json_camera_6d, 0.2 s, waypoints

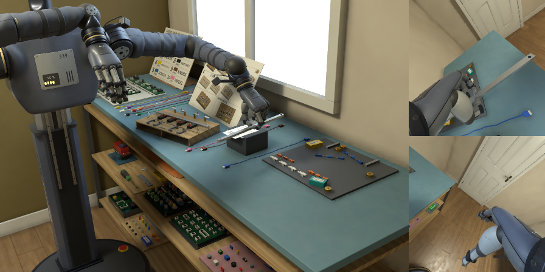R -247 -122 1260, 5 92 40, 53 31 -79, 96, tips 15 -12 123, 21 106 124, 4 106 125, -13 107 122, -28 104 102. L 166 -24 1541, 4 92 39, -61 -29 74, 2, tips 18 -34 107, 18 -57 108, 7 -44 64, -10 -43 57, -22 -41 52. Base. Camera 1544, -5 -92 -40
{"right": {"position": [-0.247, -0.122, 1.260], "rotation": [0.849, -0.247, 0.467, 0.526, 0.315, -0.790], "gripper": 0.096, "thumb": [0.015, -0.012, 0.123], "index": [0.021, 0.106, 0.124], "middle": [0.004, 0.106, 0.125], "ring": [-0.013, 0.107, 0.122], "little": [-0.028, 0.104, 0.102]}, "left": {"position": [0.166, -0.024, 1.541], "rotation": [-0.792, 0.270, -0.547, -0.609, -0.287, 0.739], "gripper": 0.002, "thumb": [0.018, -0.034, 0.107], "index": [0.018, -0.057, 0.108], "middle": [0.007, -0.044, 0.064], "ring": [-0.010, -0.043, 0.057], "little": [-0.022, -0.041, 0.052]}, "base": [0.000, 0.000, 0.000]}

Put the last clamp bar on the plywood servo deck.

{"right": {"position": [-0.247, -0.122, 1.260], "rotation": [0.849, -0.247, 0.467, 0.526, 0.314, -0.790], "gripper": 0.096, "thumb": [0.015, -0.012, 0.123], "index": [0.021, 0.106, 0.124], "middle": [0.004, 0.106, 0.125], "ring": [-0.013, 0.107, 0.122], "little": [-0.028, 0.104, 0.102]}, "left": {"position": [0.166, -0.024, 1.542], "rotation": [-0.792, 0.270, -0.547, -0.609, -0.287, 0.740], "gripper": 0.000, "thumb": [0.019, -0.037, 0.106], "index": [0.019, -0.054, 0.106], "middle": [0.007, -0.045, 0.064], "ring": [-0.010, -0.042, 0.057], "little": [-0.021, -0.041, 0.053]}, "base": [-0.178, 0.000, 0.002]}
